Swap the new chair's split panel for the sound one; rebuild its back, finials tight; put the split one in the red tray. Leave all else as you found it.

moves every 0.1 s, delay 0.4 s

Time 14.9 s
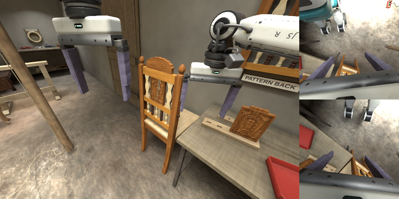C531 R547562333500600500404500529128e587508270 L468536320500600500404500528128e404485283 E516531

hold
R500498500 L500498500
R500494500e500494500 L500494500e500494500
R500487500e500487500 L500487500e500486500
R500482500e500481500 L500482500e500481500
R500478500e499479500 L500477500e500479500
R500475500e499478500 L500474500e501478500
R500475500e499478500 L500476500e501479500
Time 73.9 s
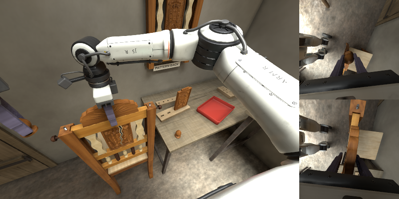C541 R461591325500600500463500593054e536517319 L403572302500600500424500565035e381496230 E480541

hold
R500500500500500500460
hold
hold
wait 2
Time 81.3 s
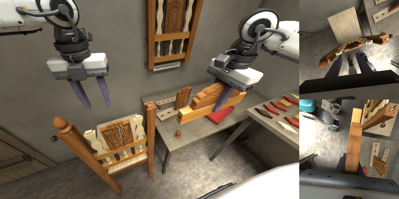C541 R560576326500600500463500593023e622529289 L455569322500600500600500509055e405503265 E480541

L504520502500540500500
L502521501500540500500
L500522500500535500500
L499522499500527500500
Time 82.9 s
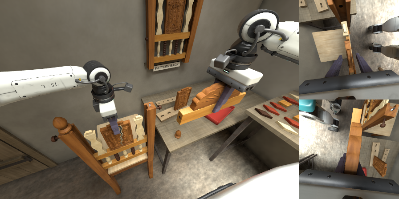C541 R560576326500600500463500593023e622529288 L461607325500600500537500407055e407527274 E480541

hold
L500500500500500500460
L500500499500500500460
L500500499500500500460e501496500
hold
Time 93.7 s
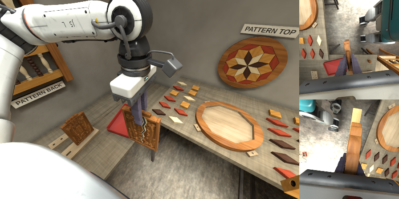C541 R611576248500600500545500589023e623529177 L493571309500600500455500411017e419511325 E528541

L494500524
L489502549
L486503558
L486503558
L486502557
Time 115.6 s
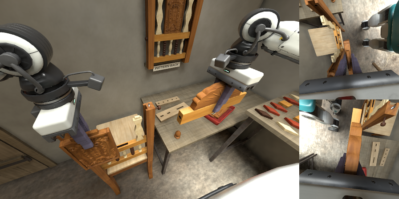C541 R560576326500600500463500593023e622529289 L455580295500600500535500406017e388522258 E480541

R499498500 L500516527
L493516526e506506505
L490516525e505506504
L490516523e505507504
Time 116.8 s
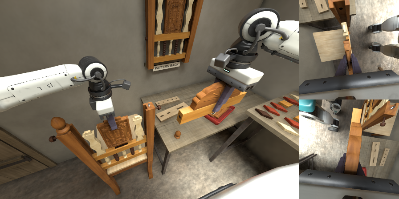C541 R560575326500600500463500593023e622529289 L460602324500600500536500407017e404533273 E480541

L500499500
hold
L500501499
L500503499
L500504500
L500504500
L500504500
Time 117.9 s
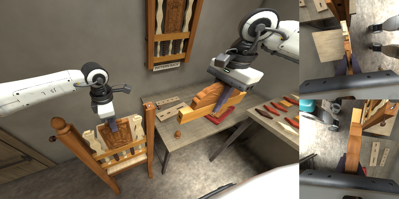C541 R560575326500600500463500593023e622529289 L460605324500600500536500407017e404535273 E480541

L500504500
L500503500
hold
hold
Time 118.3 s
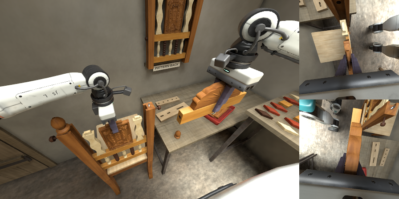C541 R560575326500600500463500593023e622529289 L460607324500600500536500407017e404536273 E480541

L500499500
hold
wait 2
L500500500500500500539
hold
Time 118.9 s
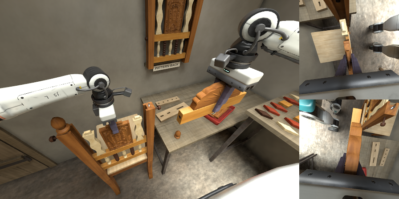C541 R560576326500600500463500593023e622529289 L460608324500600500536500407017e404536273 E480541

hold
hold
hold
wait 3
L500495499
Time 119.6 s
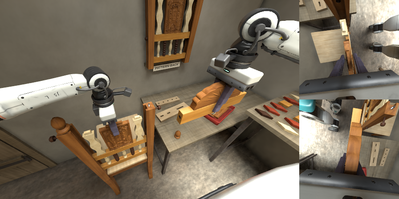C541 R560575326500600500463500593023e622529289 L460608324500600500536500407056e404536273 E480541

L500484499
L499473500
L500468500
L500467500500493500500
L500464500499478500500
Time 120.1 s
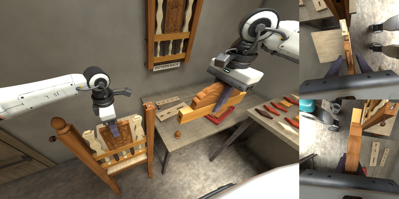C541 R560575326500600500463500593023e622529289 L460607324500600500536500407056e404535273 E480541

L500462500499466500500
L500460500500460500500
L499460500500458500500
L497462498500458500500
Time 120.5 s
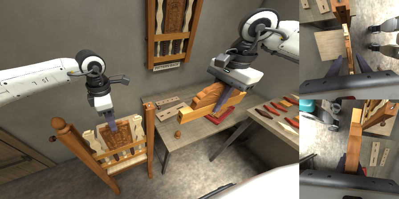C541 R560575326500600500463500593023e622529289 L460592324500600501545500410056e405527273 E480541

L493465497500458500500
L488471495499458500500
L482477493499458500500
L476484490500458500500
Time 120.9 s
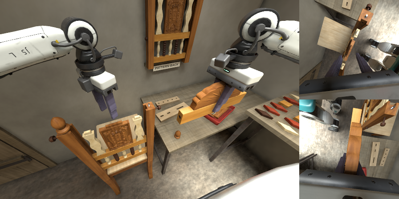C541 R560575326500600500463500593023e622529289 L460575324500600500588500453056e406518272 E480541

L471490488500457500500e479490481
L466495486499457500500e477492478
L463499485499458500500
L462500485500458500500
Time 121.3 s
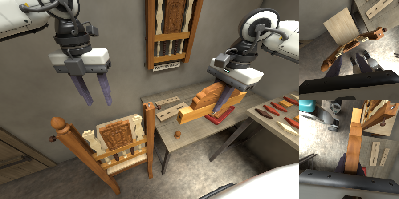C541 R560576326500600500463500593023e622529289 L454563321500600500599500515056e402511267 E480541

L464501485499458500500
L469504487499458500500
L474508489499458501500
L480511492499458501500
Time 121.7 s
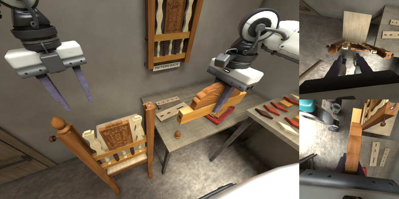C541 R560575326500600500463500593023e622529289 L440561316500600500574500567056e393509259 E480541

L486513495500458500500
L492516497500460500500
L496519498499467500500e497501496
L499521499499483500500
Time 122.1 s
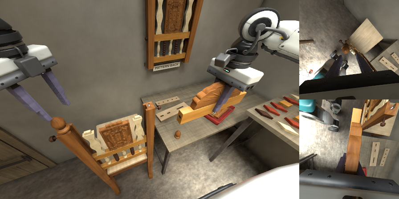C541 R560575326500600500463500593023e622529289 L425563310500600500511500599056e383510248 E480541

L500521499
L500522499
L500518500
L500509500
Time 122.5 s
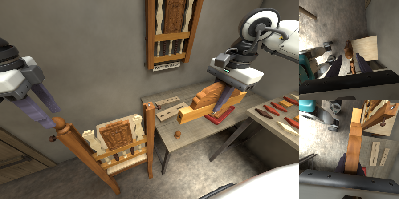C541 R560575326500600500463500593023e622529289 L422571309500600500458501591056e381511246 E480541

hold
hold
L500500500500500500468
hold
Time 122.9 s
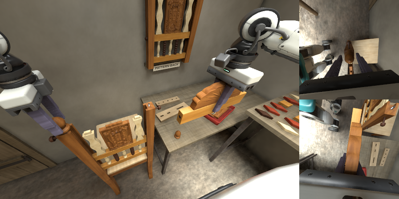C541 R560575326500600500463500593023e622529289 L422579309501600499457501591056e380514246 E480541

hold
hold
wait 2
L500499499500499500500
L500499500500491500500
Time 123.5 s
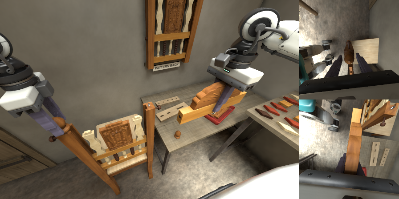C541 R560575326500600500463500593023e622529289 L422580309500600499457501591050e380514246 E480541

L500498500500480500500
L500498500501479500500
L500498500501483500500
L500497499500485500500
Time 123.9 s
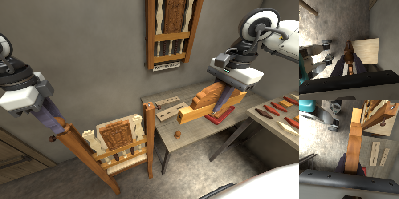C541 R560575326500600500463500593023e622529289 L422579309500600499455501589035e381514246 E480541

L502498499499487500500e508478498
L501500499499490500500e517457495
L499499500500494500500e513466494
L499498500501498500500
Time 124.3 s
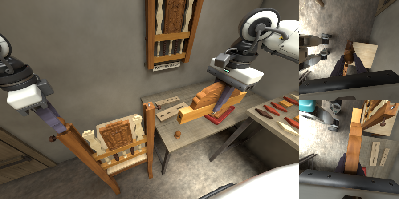C541 R560575326500600500463500593023e622529289 L422579309501600500431500573035e381513246 E480541

hold
hold
R477497499 L500492500
R453496498 L500484499
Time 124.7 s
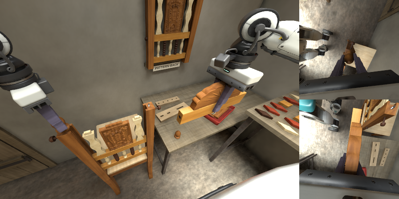C541 R560576326500600500463500593023e621529289 L422579309500600500424500565035e385502244 E480541

R443496497 L495483498
R444496497 L490487497
R446496497e459483530 L484492493
R445495498e457484527 L478497491
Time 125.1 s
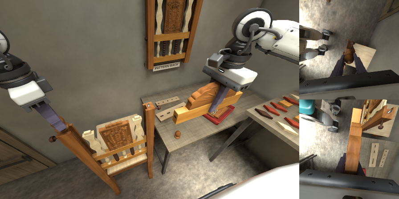C541 R550575326500600500463500593023e616526296 L422575309500600500424500565035e385500243 E480541

R444495498e454485524 L474500489
R445496497e452487521 L473500489
R446495498e451488517 L473500489
R446495498e450490513 L475501489
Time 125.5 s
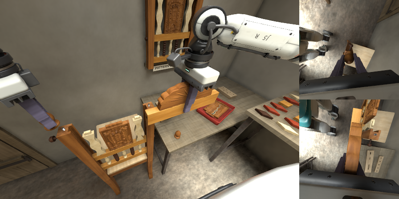C541 R529574325501600500463501593023e603520307 L417571307501600500424500565035e384500240 E480541

R446496498e449492509 L484501493
R447496499e450494506
R452497500e454494502
R457498500
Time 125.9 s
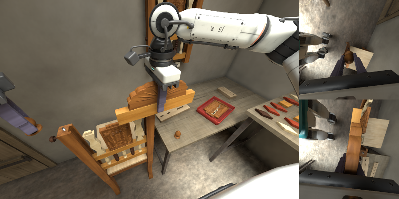C541 R501573324501600499463501593023e575514318 L403572302501600500424501565035e378503231 E480541

R459498500
R460499500
R462500500
R467501501
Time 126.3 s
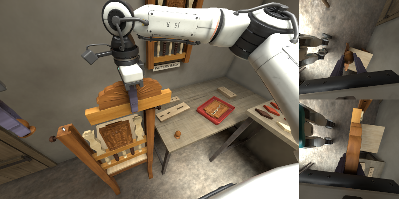C541 R482572324501600499463501593023e558512320 L402572301500600500424500566035e377503230 E480541

R479506501
R491512501
R498515501
R500514500
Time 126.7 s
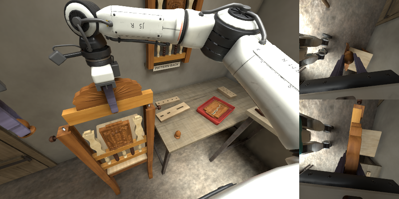C541 R463573324501600499463501593023e537512318 L402572301500600500424500565035e377503230 E480541

R500508500
hold
hold
hold
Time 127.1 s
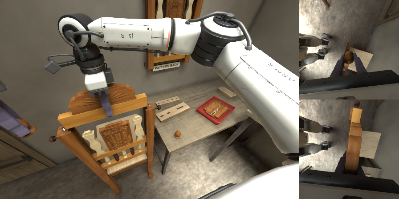C541 R460579324500600500463500593023e535515318 L402572301501600500424500565035e377503230 E480541

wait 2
R501499500
R501501500500501500500
R500504500
R500505500
R500504500
